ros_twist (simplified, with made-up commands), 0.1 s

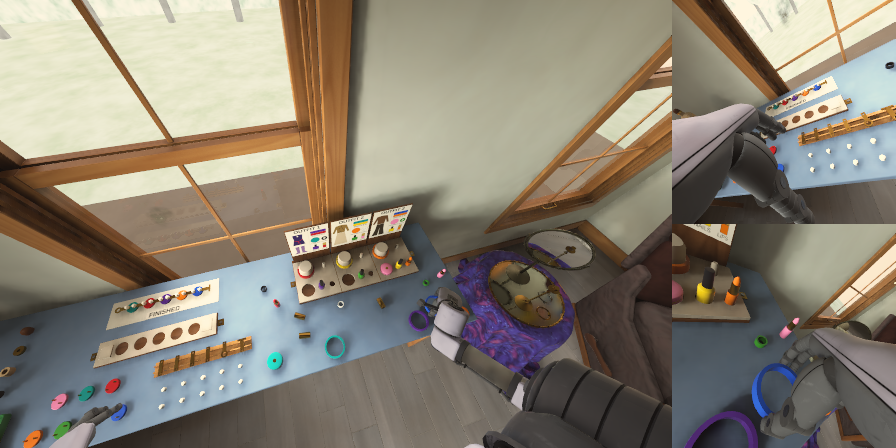R 200 -494 51, 0 0 -100, 31 -95 0, 65, tips 15 5 125, 24 85 126, 5 85 125, -12 41 58, -27 39 53. L 429 399 238, 0 0 -100, -100 0 0, 96, tips 15 12 123, 26 -105 124, 5 -106 125, -16 -106 122, -40 -102 103. Base. Camera 219 -43 908, 47 -35 -81, -59 -81 0

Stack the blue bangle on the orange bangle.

right_twist: {linear: {x: 0.217, y: -0.005, z: 0.078}, angular: {x: 0.03, y: 0.02, z: -0.13}}
right_gripper: {position: 0.050}
right_thumb: {thumb_x: 0.000, thumb_y: 0.000, thumb_z: 0.000}
right_index: {index_x: 0.000, index_y: 0.000, index_z: 0.000}
right_middle: {middle_x: 0.000, middle_y: 0.000, middle_z: 0.000}
right_ring: {ring_x: -0.001, ring_y: 0.008, ring_z: -0.015}
right_little: {little_x: -0.002, little_y: 0.008, little_z: -0.017}
left_twist: {linear: {x: 0.000, y: 0.000, z: 0.000}, angular: {x: 0.00, y: 0.00, z: 0.00}}
left_gripper: {position: 0.096}
left_thumb: {thumb_x: 0.000, thumb_y: 0.000, thumb_z: 0.000}
left_index: {index_x: 0.000, index_y: 0.000, index_z: 0.000}
left_middle: {middle_x: 0.000, middle_y: 0.000, middle_z: 0.000}
left_ring: {ring_x: 0.000, ring_y: 0.000, ring_z: 0.000}
left_little: {little_x: 0.000, little_y: 0.000, little_z: 0.000}
cmd_vel: {linear: {x: 0.000, y: 0.000}, angular: {z: 0.00}}
